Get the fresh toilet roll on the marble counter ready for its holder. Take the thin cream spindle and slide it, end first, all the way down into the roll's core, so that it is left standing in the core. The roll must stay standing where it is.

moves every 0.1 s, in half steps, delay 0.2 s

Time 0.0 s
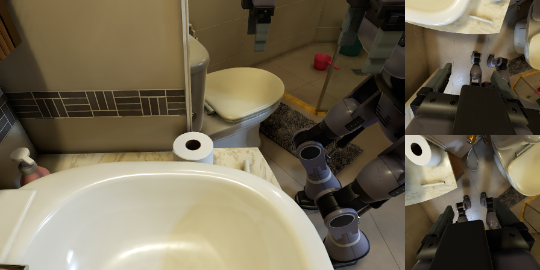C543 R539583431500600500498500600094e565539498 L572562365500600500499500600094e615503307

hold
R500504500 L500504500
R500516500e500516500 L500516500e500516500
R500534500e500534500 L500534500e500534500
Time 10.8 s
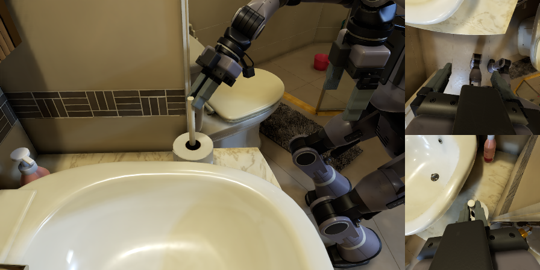C543 R497604385442569457442501581014e567562469 L572587365500600500499500600094e615529307

R500580500
R502566501
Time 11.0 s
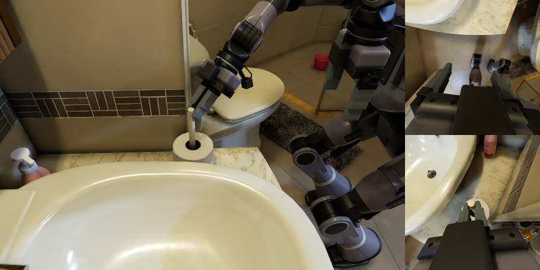C543 R497613385442569457442501581014e567567469 L572587365500600500499500600094e615529307

R503550499
R500534500
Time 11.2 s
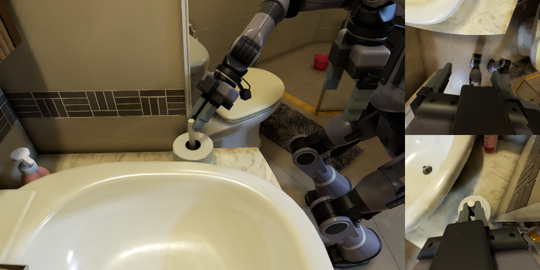C543 R497621385442569457442501581014e567570468 L572587365500600500499500600094e615529307

R500522500500500500532
R500510500
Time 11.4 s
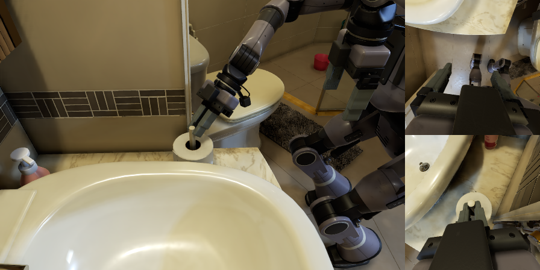C543 R497625384442569457442501581014e567573467 L572587365500600500499500600094e615529307

R500504500
hold
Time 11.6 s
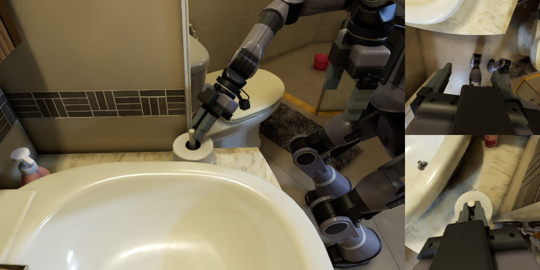C543 R497626385442569457442501581014e567573467 L572587365500600500499500600094e615529307

hold
hold
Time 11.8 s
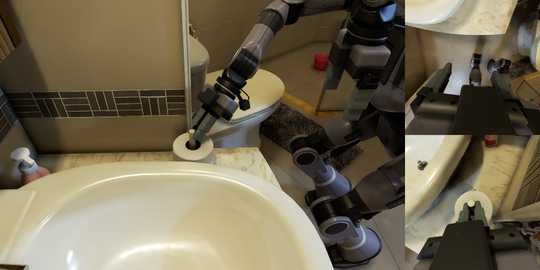C543 R497626385442569457442501581035e567574467 L572587365500600500499500600094e615529307

hold
hold
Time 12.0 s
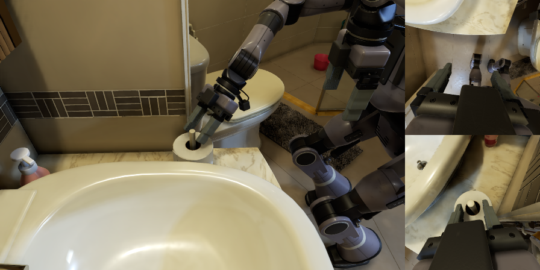C543 R497626385442569457442501581046e567574467 L572587365500600500499500600094e615529307

R512484508
R524466518
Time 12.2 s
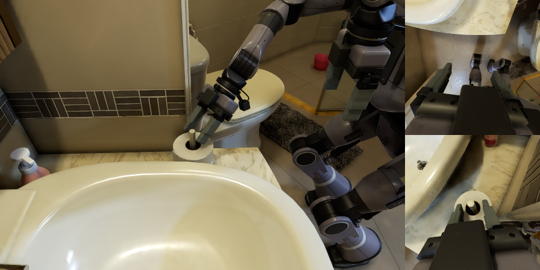C543 R497626385442569457442501581046e567574467 L572587365500600500499500600094e615529307

R533442529
R541426532
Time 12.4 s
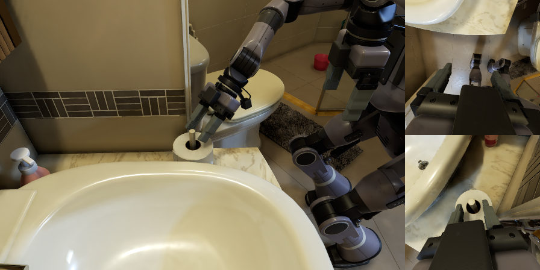C543 R499623386442569457442501581046e566570471 L572587365500600500499500600094e615529307

R537416527
R529420521
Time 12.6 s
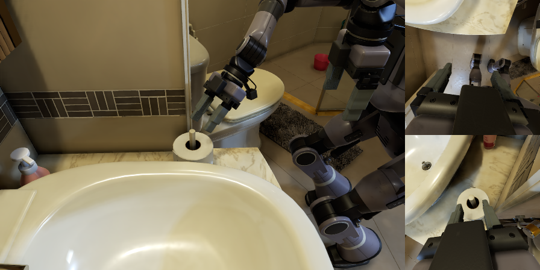C543 R504615390442569457442501581046e565564478 L572587365500600500499500600094e615529307

R517438514
R510462507
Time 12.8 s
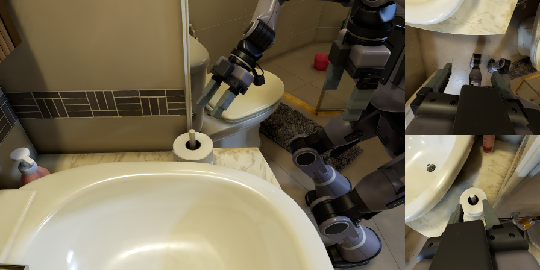C543 R507606392442569457442501581046e565558482 L572587365500600500499500600094e615529307

R504482501
hold
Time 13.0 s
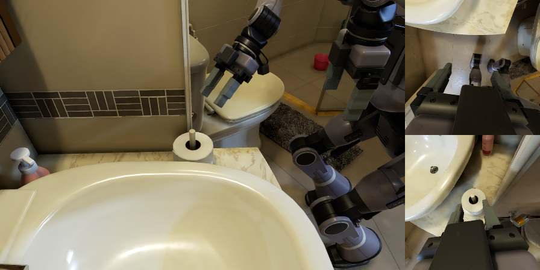C543 R508602393442569457441501581046e566555483 L572587365500600500499500600094e615529307

hold
hold
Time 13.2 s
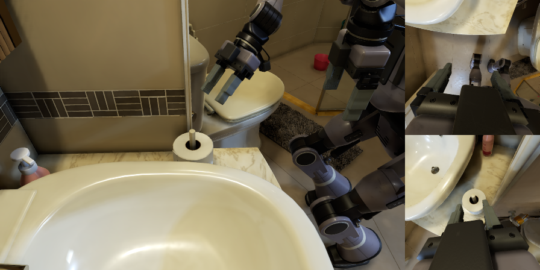C543 R508601393442569457441501581046e566555483 L572587365500600500499500600094e615529307

hold
hold
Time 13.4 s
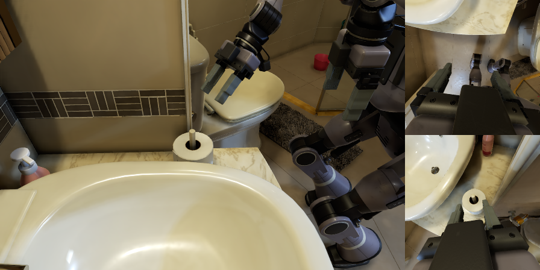C543 R508601393442569457441501581046e566555483 L572587365500600500499500600094e615529307

hold
hold
